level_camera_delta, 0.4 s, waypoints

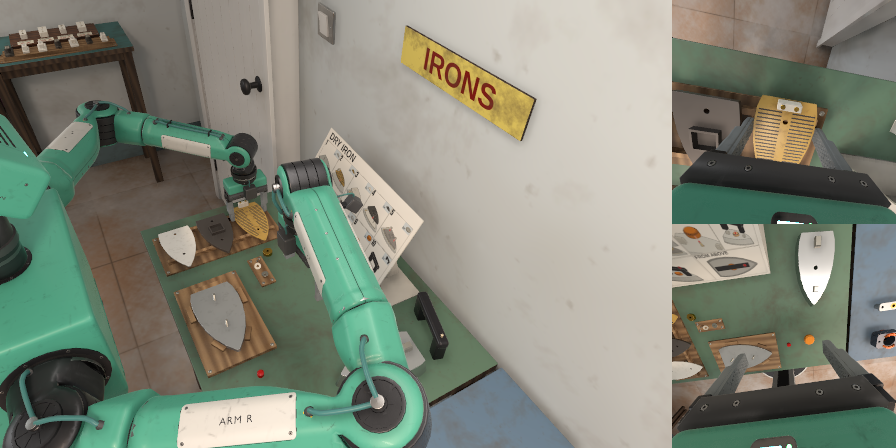R -34 672 609, 0 100 0, 52 0 -85, 110. L -219 911 1056, 0 100 0, 87 0 49, 87. Base. Camera 936, 3 67 74, 100 -4 0

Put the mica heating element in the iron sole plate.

R500500500500500500500 L500470493500500500496 B500500500
